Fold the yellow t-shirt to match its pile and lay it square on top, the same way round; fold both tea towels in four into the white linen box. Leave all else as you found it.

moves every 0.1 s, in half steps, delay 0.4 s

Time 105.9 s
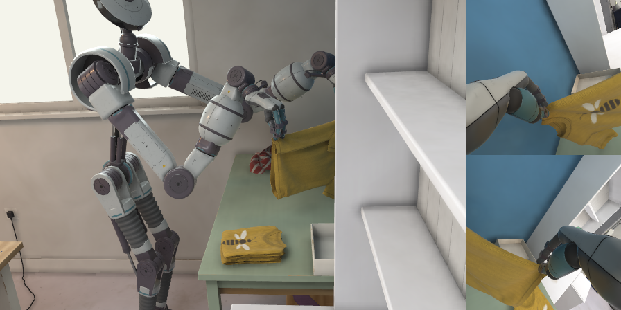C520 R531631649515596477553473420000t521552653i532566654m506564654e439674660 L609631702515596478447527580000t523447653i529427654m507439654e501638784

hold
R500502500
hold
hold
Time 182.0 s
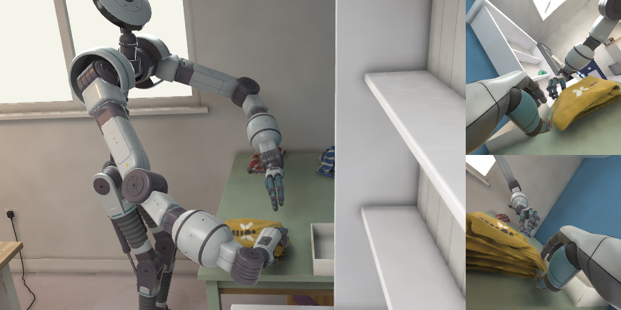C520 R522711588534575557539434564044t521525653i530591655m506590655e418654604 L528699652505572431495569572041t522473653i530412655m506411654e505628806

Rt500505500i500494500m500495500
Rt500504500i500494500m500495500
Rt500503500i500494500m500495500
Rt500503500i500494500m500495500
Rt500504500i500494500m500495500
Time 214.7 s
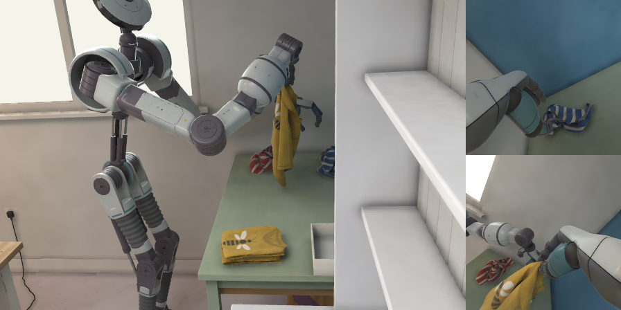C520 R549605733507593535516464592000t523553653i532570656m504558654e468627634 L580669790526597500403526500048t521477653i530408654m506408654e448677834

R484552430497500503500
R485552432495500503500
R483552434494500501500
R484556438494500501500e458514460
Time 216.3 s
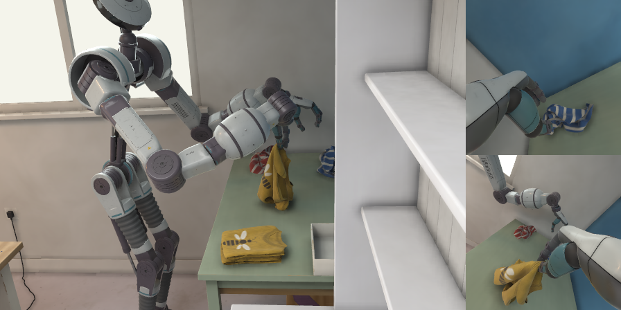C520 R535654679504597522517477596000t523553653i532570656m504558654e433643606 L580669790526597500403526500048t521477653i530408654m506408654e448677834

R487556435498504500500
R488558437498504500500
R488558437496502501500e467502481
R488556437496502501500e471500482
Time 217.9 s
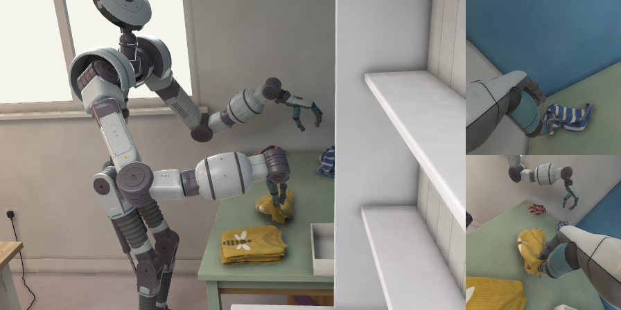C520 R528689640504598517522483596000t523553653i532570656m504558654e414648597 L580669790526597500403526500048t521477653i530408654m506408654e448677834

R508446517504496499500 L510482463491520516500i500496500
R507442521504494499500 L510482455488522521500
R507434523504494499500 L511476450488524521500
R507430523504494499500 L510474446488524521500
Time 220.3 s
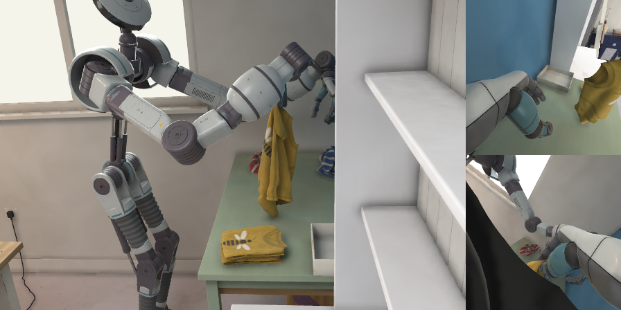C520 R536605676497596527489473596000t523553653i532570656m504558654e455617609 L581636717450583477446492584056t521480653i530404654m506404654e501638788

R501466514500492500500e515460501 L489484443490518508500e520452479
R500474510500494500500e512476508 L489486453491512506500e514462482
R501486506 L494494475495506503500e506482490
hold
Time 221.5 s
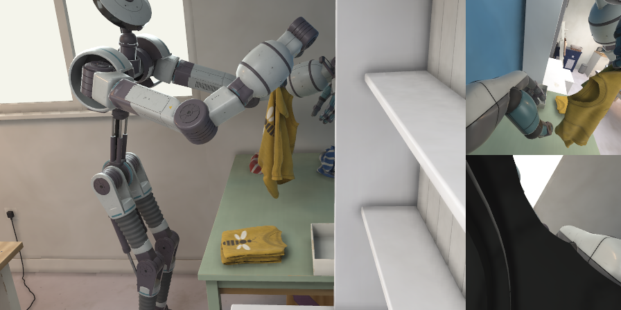C520 R537590682494596526478473594000t523553653i532570656m504558654e463604614 L575628694436574481470499595056t521480653i530404654m506404654e509621779

hold
hold
hold
hold
hold
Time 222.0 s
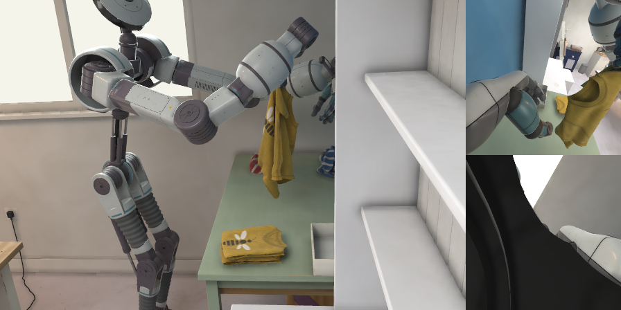C520 R537590682494596526478473594000t523553653i532570656m504558654e463604614 L576628694436574480470499595056t521480653i530404654m506404654e509621779

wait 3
L492502490498506502500e503490497
L483504479499512504500e506480492
L477504470499516506500e507474484
L472508467498518509500e507476478
L466510467498520509500e504476472
L463514471498522509500e504478470
L460512478498524509500e502482473
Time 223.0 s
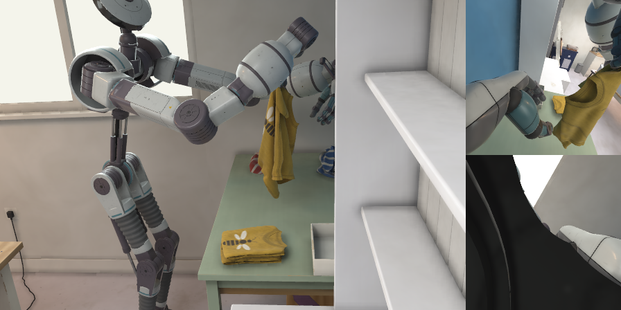C520 R537590683494596526478473594000t523553653i532570656m504558654e463604614 L572629691433573485477499597056t521480653i530404654m506404654e510617777

L460518486498522509500e502492481
L457520491499516506500e498506502
L456518498499512504500e499512521
L456520504501510504500e499516531
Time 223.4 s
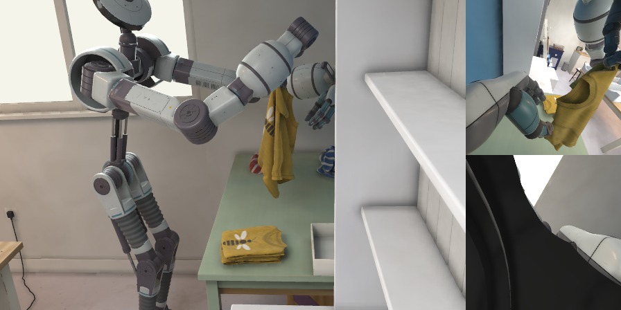C520 R537590682494596526478473594000t523553653i532570656m504558654e463604614 L564631686427568495493500600056t521480653i530404654m506404654e511613772

L458526505501508504500e499520531
L465528508499508504500e496524528
L472526514499506504500
L483530526500504502500
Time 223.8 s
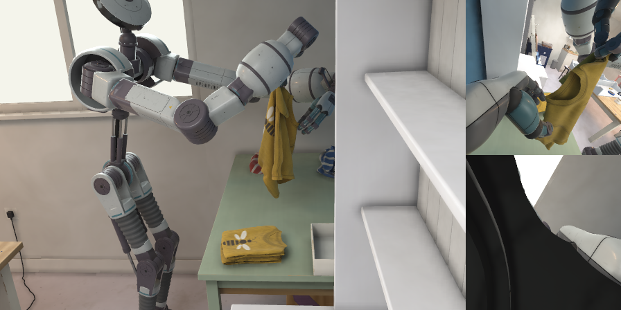C520 R537590682494596526478473594000t523553653i532570656m504558654e463604614 L555635685425566503503500600056t521480653i530404654m506404654e510615775

L493528534
L497530531
L491540523
L490542512
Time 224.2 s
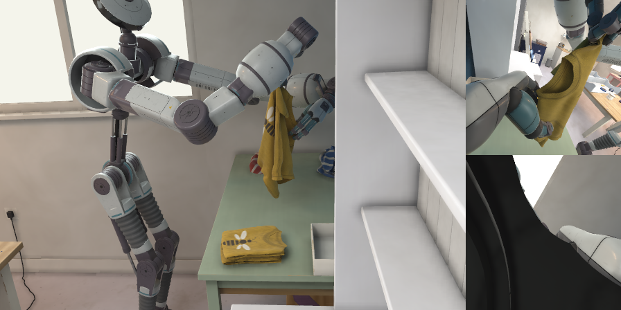C520 R537590682494596526478473594000t523553653i532570656m504558654e463604614 L549642688424564506508500600056t521480653i530404654m506404654e509620780

L494536508
L495528503
L494524501
hold
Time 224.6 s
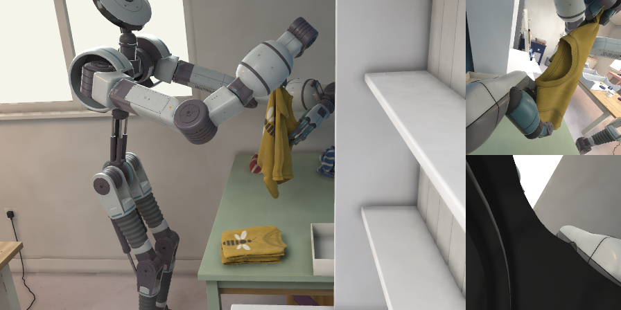C520 R537590683494596526478473594000t523553653i532570656m504558654e463604614 L548649694424564506508500600056t521480653i530404654m506404654e508625785

hold
L500500500
hold
hold
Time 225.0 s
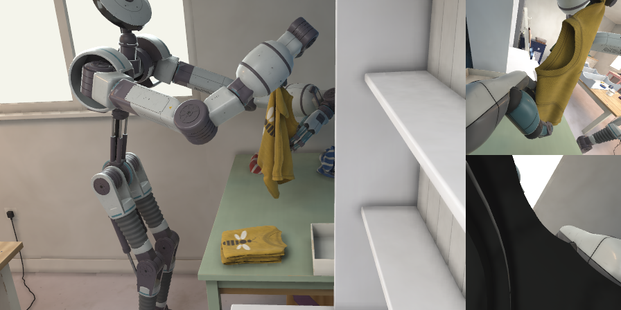C520 R537590682494596526478473594000t523553653i532570656m504558654e463604614 L547654694424564506508500600056t521480653i530404654m506404654e507628786

hold
hold
hold
hold
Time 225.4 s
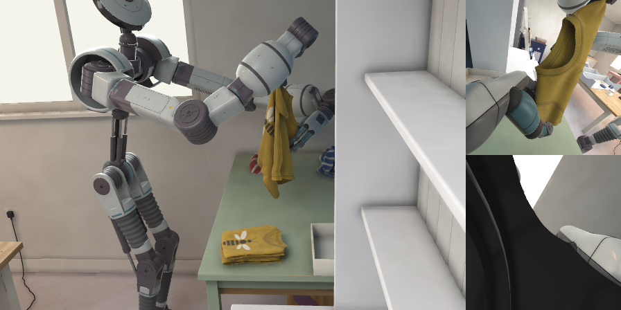C520 R537590682494596526478473594000t523553653i532570656m504558654e463604614 L547654694424564506508500600056t521480653i530404654m506404654e506628786

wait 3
Lt501496500i500503500m500503500
L500500498t501494500i500505500m500505500
L499500496m500505500
L499500496t500496500i500504500m500505500
L501500496t500497500i500504500m500505500
L501500496t500497500i500504500m500505500
L499500496t500497500i500504500m500505500
Lt500497500i500504500m500505500
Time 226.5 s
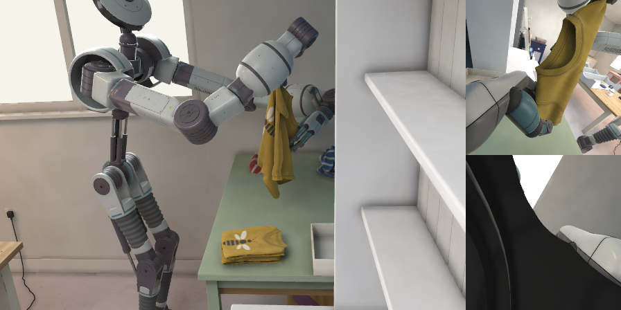C520 R537590682494596526478473594000t523553653i532570656m504558654e463604614 L547654693424564506508500600046t522475653i530409654m506409654e506628785

L499500496t500497500i500504500m500505500
Lt500496500i500504500m500505500
L499500496i500504500m500505500
L499500496t499496500i500504500m500505500
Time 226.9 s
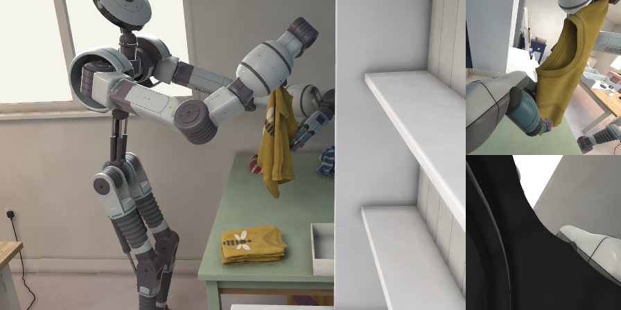C520 R537590682494596526478473594000t523553653i532570656m504558654e463604614 L547654693424564506508500600037t522472653i530414654m506415654e507628785

Lt499496500i500504500m500505500
L500500498t500496500i500504500m500505500
L499500496t500496500i500504500m500505500
Lt500496500i500504500m500505500
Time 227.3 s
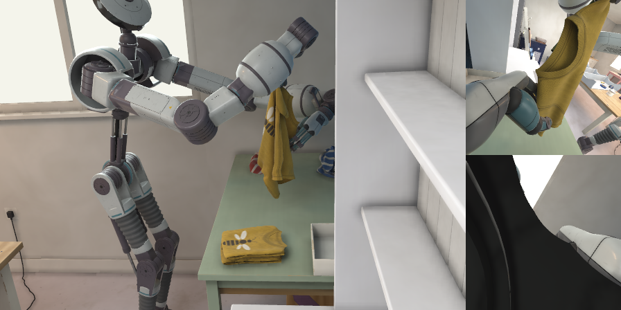C520 R537590682494596526478473594000t523553653i532570656m504558654e463604614 L546654692424564506508500600027t522468653i529419654m506422654e507627784

Lt500496500i500505500m500505500
Lt500496500i500505500m500505500
Lt500496500i500505500m500505500
Lt500496500i500505500m500505500
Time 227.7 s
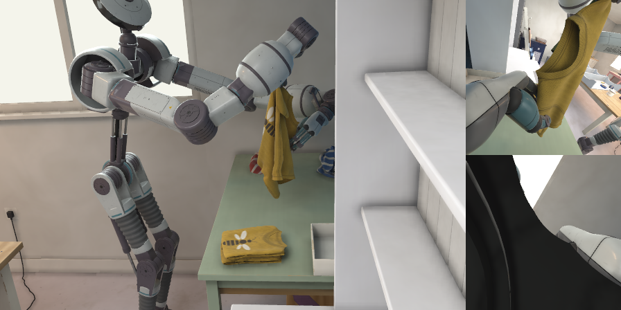C520 R537590682494596526478473594000t523553653i532570656m504558654e463604614 L546654691424564506508500600017t521463653i529424654m506428655e507627784

Lt500496500i500505500m500505500
Lt500495500i500505500m500505500
Lt500495500i500506500
Lt500495500i500506500
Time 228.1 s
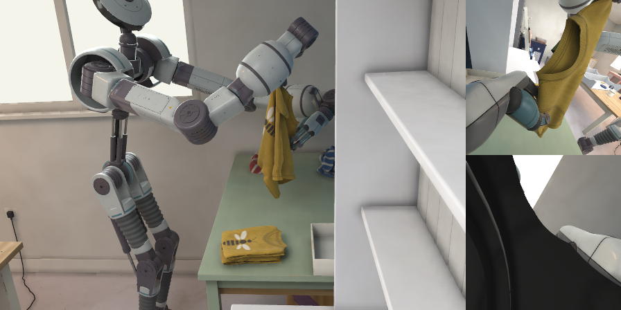C520 R537590682494596526478473594000t523553653i532570656m504558654e463604614 L546654691424564506508500600006t522458653i529430655m506434655e507627784

Lt500493500i500506499
Lt500493498i500506498m500503498
Lt501480493i499514495m500507496
Lt503470488i499522491m501510494
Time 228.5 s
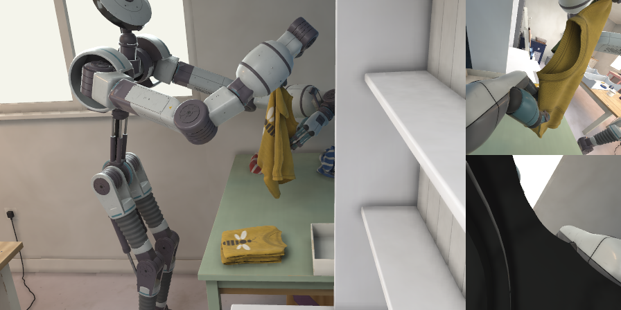C520 R537590682494596526478473594000t523553653i532570656m504558654e463604614 L546654691424564506508500600000t522455654i530434656m506438655e507627784

Lt504465485i499524489m501511494
hold
hold
hold
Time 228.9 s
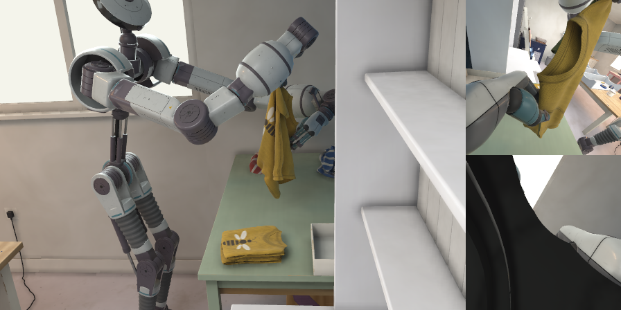C520 R537590682494596526478473594000t523553653i532570656m504558654e463604614 L546654691424564506508500600000t521455654i529436655m505439655e507627784

Lt504466486
hold
hold
hold
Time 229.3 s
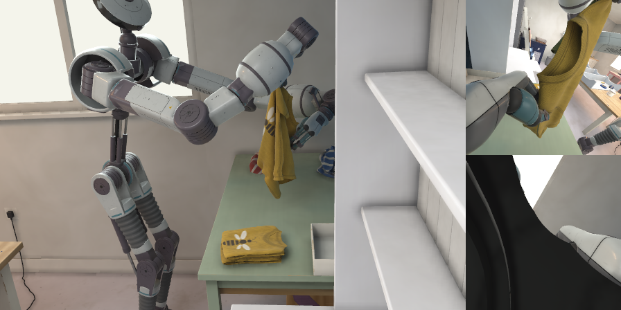C520 R537590682494596526478473594000t523553653i532570656m504558654e463604614 L546654691424564506508500600000t521454654i529436655m505440654e507627784

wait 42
R498500500 L502498500
R491500504497504495500 L510492500496496493500
R481498506491508488500 L518484500495492485500
R471496509487510480500 L526474504493488479500e505486542
R465498510485512477500 L528468506492484475500e505486548
R464500512485514477500 L531464509491482471500
R466500512485514477500 L531464509491484471500
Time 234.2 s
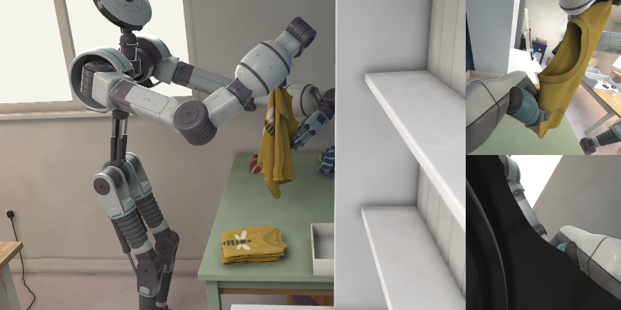C520 R536590683499597523480477595000t523553653i532570656m504558654e461605611 L549653691427568503506501600000t521454654i529436655m505440654e507627786

R467500509489514480500 L531462511496484472500
R467502509493512485500 L531460511500482471500
R467504507498510492500 L530454514506482472500
R468508511501508496500 L528452516510484473500
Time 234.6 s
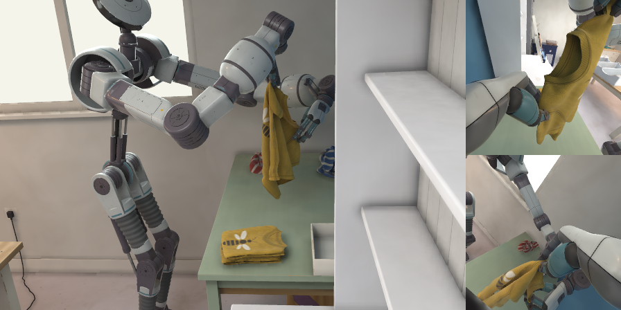C520 R529590685517598511486492599000t523553653i532570656m504559654e455605604 L556646692442581492495507600000t521454654i529436655m505440654e507624796

R468512511502506498500 L527450521513484475500
R470514513502506500500 L527448521515482474500e509454539
R472516512504508499500 L526448523514482472500e507452539
R474520512504508499500 L521448522512482473500
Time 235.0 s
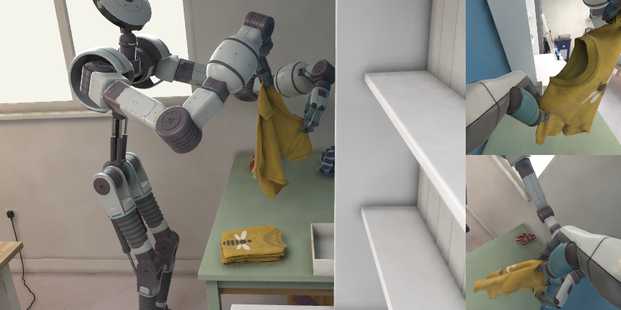C520 R523591687525597506494496600000t523553653i532570656m504559654e450607600 L563637695460591489485505599000t521454654i529436655m505440654e508619804

R474520514503506497500 L515446523510482473500
R477524517503506495500 L512446524508480474500
R480528519503506495500e479518488 L512446524506480474500
R482528520503506495500 L510446524506480474500
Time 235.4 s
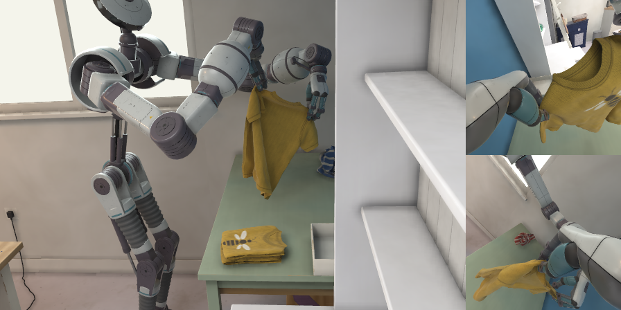C520 R517594689526596506500494600000t523553653i532570656m504559654e445610597 L569626700479598495472499596000t521454654i529436655m505440654e510610812

R486530522503504495500 L507448521504482474500
R490528521503504495500 L506454519503484477500
R491526516 L505464515504488483500
R494520512502502498500 L505474513503490487500
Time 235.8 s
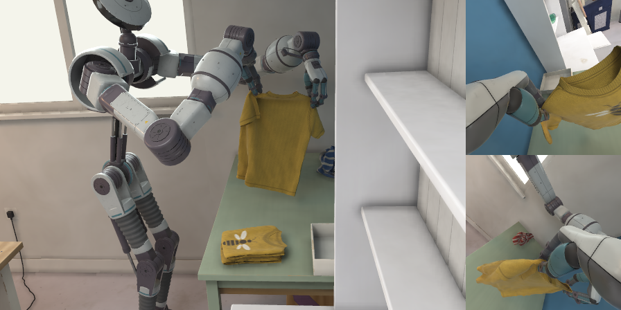C520 R513600693530595506504492600000t523553653i532570656m504559654e441614595 L572615705499600499459501591000t521454654i529436655m505440654e510603819

R497510507 L502484508
L500496502502498498500
hold
hold
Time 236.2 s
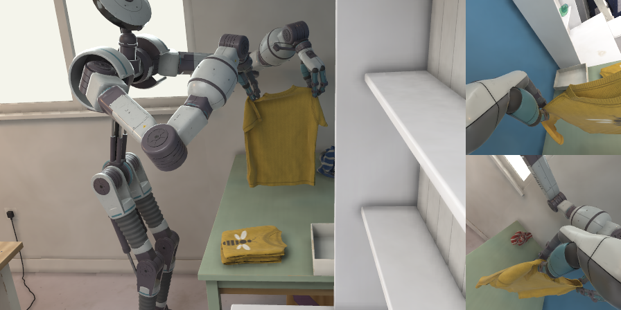C520 R512605697533594507506491599000t523553653i532570656m504559654e439618595 L574607708513599501450505587000t521454654i529436655m505440654e509599824

hold
hold
hold
hold
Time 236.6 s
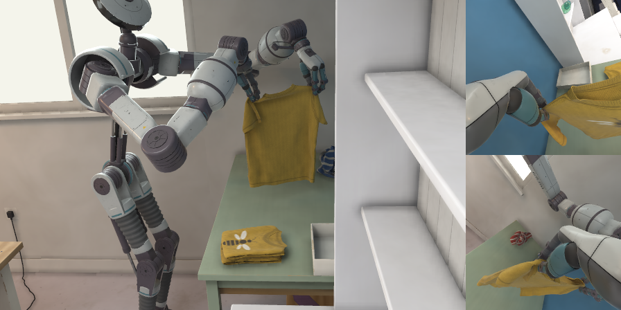C520 R512606697533594507506491599000t523553653i532570656m504559654e439618595 L574606709514599502450505586000t521454654i529436655m505440654e509599824

Le500522490
Le498550472
L500502500e497566460
Le496566454
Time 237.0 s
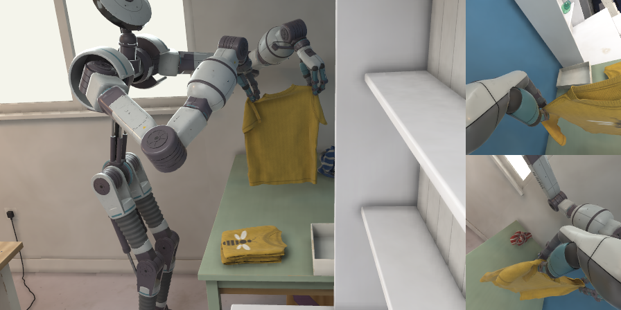C520 R512606697533594507506491599000t523553653i532570656m504559654e439618595 L574606709514599502450505586000t521454654i529436655m505440654e509599824

Le495564450
L502500500e494562446
Le493560440
L500500502e490558437
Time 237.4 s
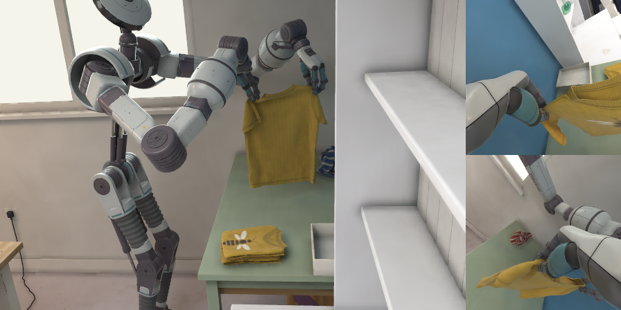C520 R512606697533594507506491599000t523553653i532570656m504559654e439618595 L574606709513599502450505586000t521454654i529436655m505440654e509611817

Le487554433
Le487550431
Le486546429
Le491530451
